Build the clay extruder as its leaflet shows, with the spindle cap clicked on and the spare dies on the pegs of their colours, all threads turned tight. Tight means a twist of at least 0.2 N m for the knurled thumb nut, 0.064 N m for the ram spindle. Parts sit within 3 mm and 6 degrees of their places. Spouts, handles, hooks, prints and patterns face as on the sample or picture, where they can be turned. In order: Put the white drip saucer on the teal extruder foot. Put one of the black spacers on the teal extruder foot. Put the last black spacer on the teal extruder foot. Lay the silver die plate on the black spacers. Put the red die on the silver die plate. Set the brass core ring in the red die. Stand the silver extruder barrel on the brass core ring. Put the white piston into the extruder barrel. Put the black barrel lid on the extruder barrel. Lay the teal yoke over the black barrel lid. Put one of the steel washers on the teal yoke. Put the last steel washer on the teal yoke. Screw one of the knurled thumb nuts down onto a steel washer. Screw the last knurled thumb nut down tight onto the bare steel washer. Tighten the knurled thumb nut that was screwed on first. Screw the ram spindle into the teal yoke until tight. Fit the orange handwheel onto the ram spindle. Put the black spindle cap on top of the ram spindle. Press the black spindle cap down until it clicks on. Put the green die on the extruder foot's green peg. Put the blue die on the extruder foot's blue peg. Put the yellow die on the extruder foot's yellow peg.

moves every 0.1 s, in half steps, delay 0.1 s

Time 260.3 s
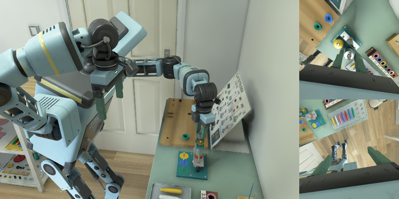C531 R469602406499600500471500404110e398570385 L550677464500600501547501412033e524627536

L502500501500390500500
L500500500500390500500
L500500500500398500500
L500500500500436500500
L500500500500476500500
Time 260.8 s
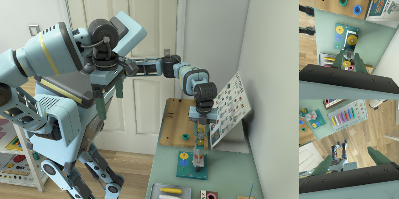C531 R469602406499600500471500404110e398570385 L551677464499600500599501487033e524626537

hold
L500500500500500500467
hold
hold
hold
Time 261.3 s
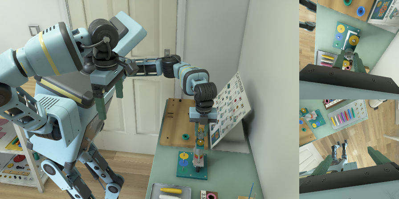C531 R469602406499600500471500404110e398570385 L551677464500600500600500492027e524626537

L500500500500508500500
L500500500500544500500
L500500500500586500500
L500500500500606500500
L500500500500610500500
